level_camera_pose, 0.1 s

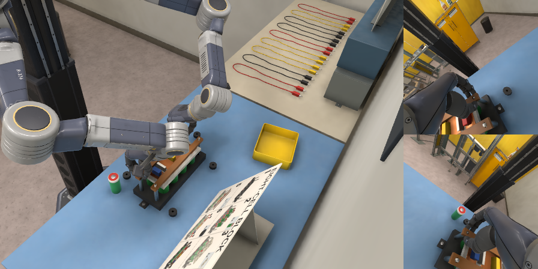R -135 784 571, 0 100 0, -82 0 57, 13, tips 15 33 124, 23 60 126, 6 60 125, -10 42 56, -22 42 51. L -18 784 744, 1 100 0, 83 0 -56, 13, tips 15 -34 124, 24 -61 125, 6 -62 124, -10 -42 56, -22 -42 51. Base. Camera 889, 4 73 68, 100 -5 0
R466696393500600500418500557013t500500500i500500500m500500500r500500500l500500500 L496696436501600500583500444013t500500500i500500500m500500500r500500500l500500500 B500500500

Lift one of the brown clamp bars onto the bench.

R466693393500600500417500557000t502521492i498489496m499491496 L495693437500600500583500444000t502481493i498513496m499507497r500498499
